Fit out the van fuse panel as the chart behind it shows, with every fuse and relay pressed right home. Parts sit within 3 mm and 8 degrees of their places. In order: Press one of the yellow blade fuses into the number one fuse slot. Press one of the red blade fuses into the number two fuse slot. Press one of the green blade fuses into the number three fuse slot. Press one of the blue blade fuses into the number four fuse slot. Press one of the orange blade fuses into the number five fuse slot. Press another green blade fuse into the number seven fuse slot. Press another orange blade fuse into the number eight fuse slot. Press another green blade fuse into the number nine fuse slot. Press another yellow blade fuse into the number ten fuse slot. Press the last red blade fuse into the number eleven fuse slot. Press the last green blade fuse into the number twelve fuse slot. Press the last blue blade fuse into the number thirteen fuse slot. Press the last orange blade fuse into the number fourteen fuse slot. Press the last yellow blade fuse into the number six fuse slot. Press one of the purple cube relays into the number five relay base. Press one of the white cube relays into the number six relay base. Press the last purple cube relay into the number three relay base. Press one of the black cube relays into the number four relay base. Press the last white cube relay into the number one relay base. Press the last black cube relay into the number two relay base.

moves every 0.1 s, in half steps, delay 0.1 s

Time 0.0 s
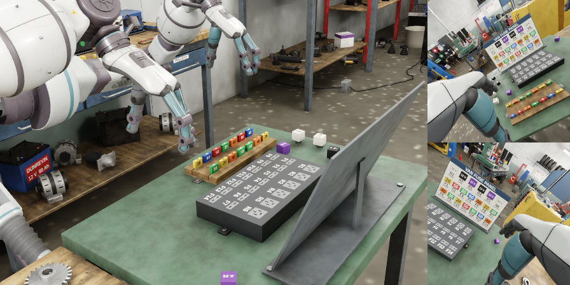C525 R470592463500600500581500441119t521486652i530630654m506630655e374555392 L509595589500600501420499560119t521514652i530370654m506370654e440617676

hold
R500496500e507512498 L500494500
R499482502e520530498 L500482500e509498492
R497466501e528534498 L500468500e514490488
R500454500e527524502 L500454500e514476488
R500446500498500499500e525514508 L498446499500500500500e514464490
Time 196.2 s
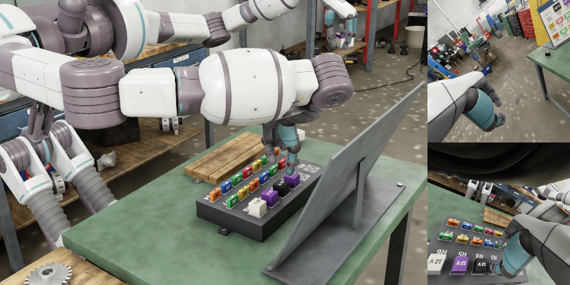C525 R533629501499600502457498590025t521527653i522589655m508554591e440569460 L605600659500600500422500563008t521462653i524422655m509445592e497597725

R504498541503540499500
R506502542503540499500
R506504542503540499500e477494480
R505502544503540499500
R506500542503540499500
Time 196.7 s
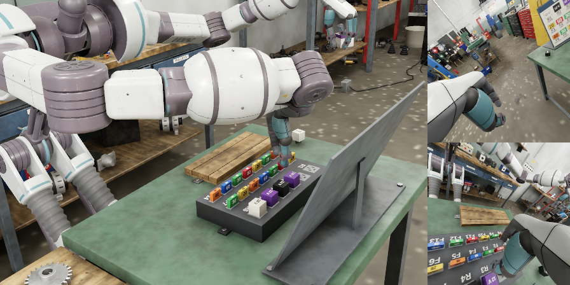C525 R535629512500600502492498600024t522527653i522589655m508554593e434567455 L605599659500600500422500563008t521462653i524422655m509445592e497597725

R506502542501540498500
R508502542500540500500
R508500542502540501500e483480488
R508500542501538498500e486472491
R508500542501538498500e487470494
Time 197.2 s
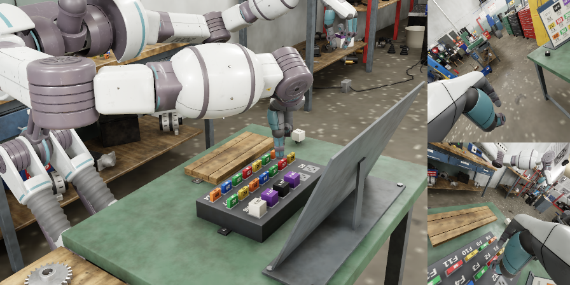C525 R536629523500600501528499596024t522527653i522589655m508554593e431563452 L604600659500600501422500563008t521462653i524422655m509445592e498598725

R510498543501540498500e496464501
R508502542501540498500e497458503
R510502543501540498500e503448509
R510502543501540498500e505436516
R510500541501538498500e514428528
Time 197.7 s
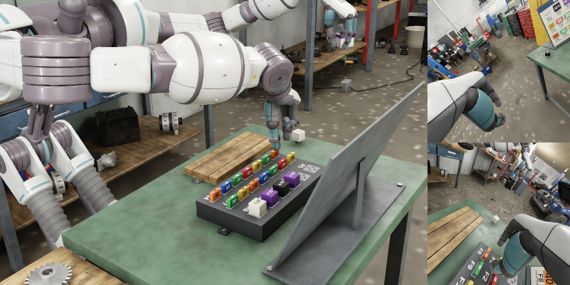C525 R539629534500600501560499580024t522527653i522589655m508554593e431550455 L604599659500600501422500563008t521462653i524422655m509445592e497597725

R510500541501538498500
R512500542500540500500
R512500542500540500500
R512500542500538500500e528424559
R512500542499538497500e527464542
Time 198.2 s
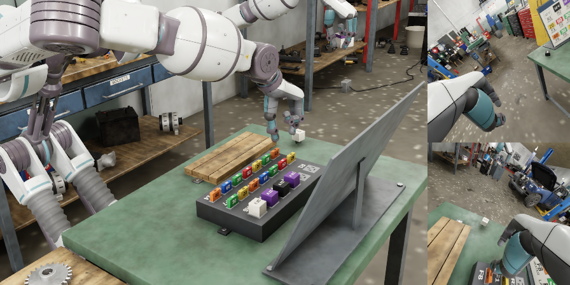C525 R542629545500600501584499554024t522527653i522589655m508554593e437529467 L604599659500600501422500563008t521462653i524422655m509445592e498597725

R515500540499540497500e528502525
R515502538500540500500e529526515
R517500539500540500500e533522523
R517500541501540498500e537506537
R516500543501540498500e539494548
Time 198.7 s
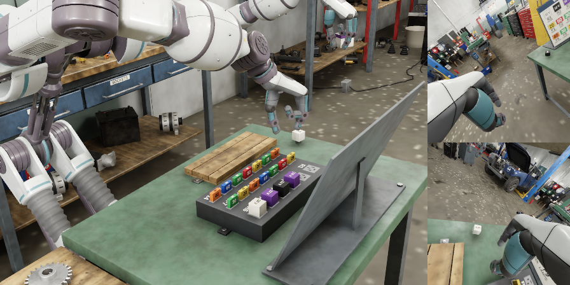C525 R545629555500600501598499521024t522527653i522589655m508554593e445531474 L605599659500600501422500563008t521462653i524422655m509445592e498597725

R514500542500540500500
R515500540498540499500
R515502538498540499500
R517500539500538500500e539492563
R517500541500538500500e543514557
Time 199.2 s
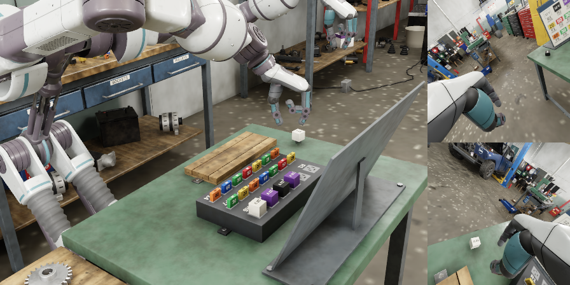C525 R549629566501600500599499485024t522527653i522589655m508554593e455530489 L604600659500600501422500563008t521462653i524422655m509445592e497597725

R517500541498538499500e542544540
R517504539500540500500e543572530
R518506537500540500500e545580537
R516508536499538502500e544586541
R515516534497538501500e541582544
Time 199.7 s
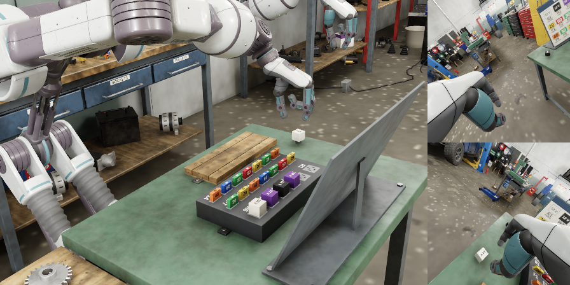C525 R554630576501600501587500451024t522527653i522589655m508554593e466547498 L605600659500600501422500563008t521462653i524422655m509445592e498597725

R511526526498536499500e534580544
R507530519498532499500e526572538
R503528509500526500500e519570527
R501522503500520500500e510552516
R500516500500512500500e507542511
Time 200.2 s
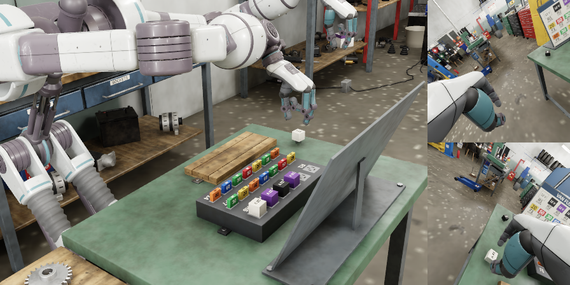C525 R556636582500600501570501428024t522527653i522589655m508554593e472565507 L605600660500600501422500563008t521462653i524422655m509445592e497597725

R500506500498506499500
hold
hold
R500500500
R501502498
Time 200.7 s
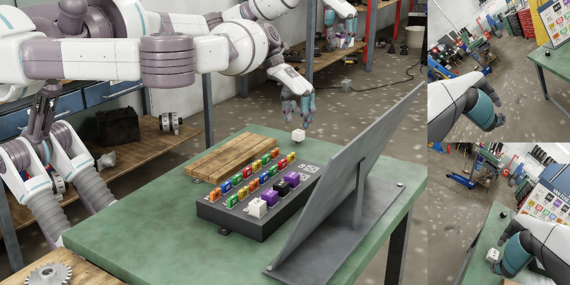C525 R556637582500600500567500425024t522527653i522589655m508554593e473568507 L604599659500600501422500563008t521462653i524422655m509445592e498597725

R504514493502500501500e499528496
R506528487e497554491
R506534489e496558492
R502530494e497546497
R500524500e497540501
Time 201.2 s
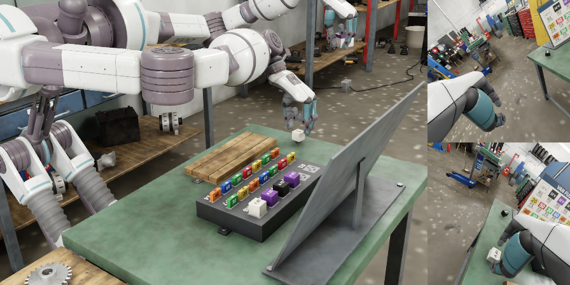C525 R557644580500600501567501425024t522527653i522589655m508554593e472578506 L605600659500600501422500563008t521462653i524422655m509445592e498597725

R499518502e497532501
R499510502500500500500e499518502
Re500506500
hold
hold
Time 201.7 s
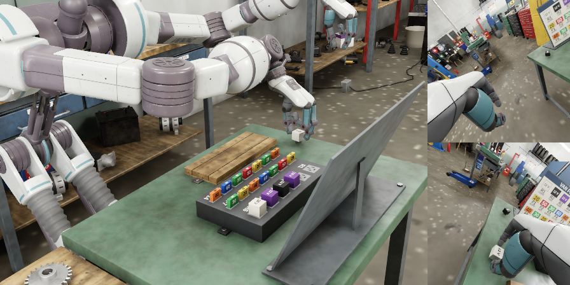C525 R557646580500600501567501425024t522527653i522589655m508554593e472582506 L605600659500600501422500563008t521462653i524422655m509445592e497597725

Rt500502500i500497500
R501502498t500505500i501494500
Rt500505500
R500500500t500505500i501494500
Rt500504500i500494500
Rt500504500i500495500
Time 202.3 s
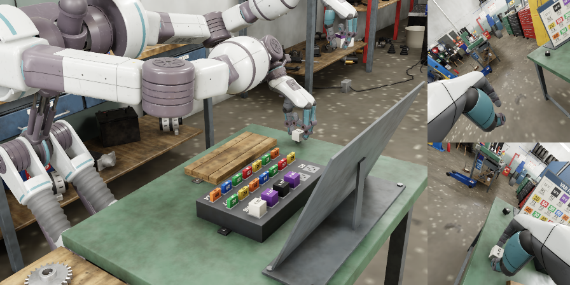C525 R557646580500600501567501425014t522534653i523581655m508554593e472582506 L605600659500600501422500563008t521462653i524422655m509445592e497597725

Rt499504500i500494500
Rt500505498i501494498m500500499
Rt501511497i502489496m500500496
R500498500t502517495i503484494
R500480500m500500496
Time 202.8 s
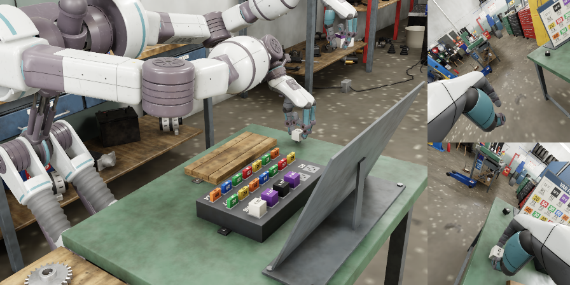C525 R557646580500600501567501425011t521535653i524578654m508554590e472582506 L605600659500600501422500563008t521462653i524422655m509445592e497597725

R498460499500498500500i502485496m500500496
R499448497500488500500m500500496
R499444496500476500500m500500496
R499444491500466500500e483460459
R499446483500464500500m500500496e481460454
